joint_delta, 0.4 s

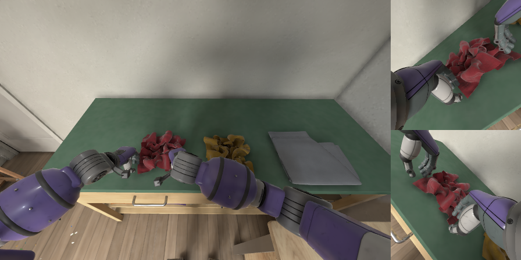R joints 40 15 -69 106 4 -79 54, 367 71 167, -1 0 -100, 94 33 -1, 24, tips 15 27 124, 21 66 125, 4 66 126, -12 67 122. L joints 10 54 -29 118 22 -56 42, 379 248 166, 0 0 -100, -100 9 0, 20, tips 15 -31 124, 21 -65 125, 4 -66 125, -12 -67 122. Torso joints 528. Base. Head 0 49. Camera 96 0 713, 66 0 -75, 0 -100 0

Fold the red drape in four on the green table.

R490488501470479510519500t500500500i500501500m500500500r500500500 L501471489485470496505503t500503500i500499500m501500500r500500500 B500500500
